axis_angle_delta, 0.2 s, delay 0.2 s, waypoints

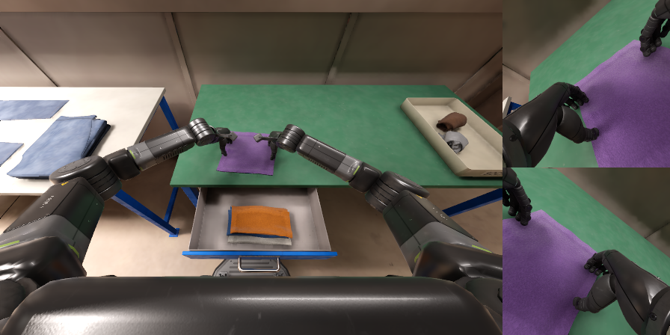R 562 -90 841, 3 10 -99, 100 0 3, 64, tips 15 8 124, 21 86 125, 4 86 125, -13 87 121, -28 88 109. L 582 109 840, 1 -10 -99, -98 21 -3, 58, tips 15 -11 125, 21 -84 125, 4 -85 126, -13 -82 122, -28 -83 109. Base. Head 0 54. Camera 73 0 1415, 57 0 -82, 0 -100 0

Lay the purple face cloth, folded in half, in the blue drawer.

right position: 0.0 0.0 -0.2; rotation: -0.42 0.31 0.85 0.9; gripper: 6.3; thumb: 0.0 0.0 0.0; index: 0.0 0.0 0.0; middle: 0.0 0.0 0.0; ring: 0.0 0.0 0.1; little: 0.0 0.0 0.0
left position: 0.0 0.0 -0.2; rotation: -0.43 -0.90 0.02 0.3; gripper: 6.4; thumb: 0.0 0.4 0.0; index: 0.0 -0.3 0.0; middle: 0.0 -0.1 0.0; ring: 0.0 -0.5 0.0; little: 0.1 -0.3 0.0
base: 0.0 0.0 0.0
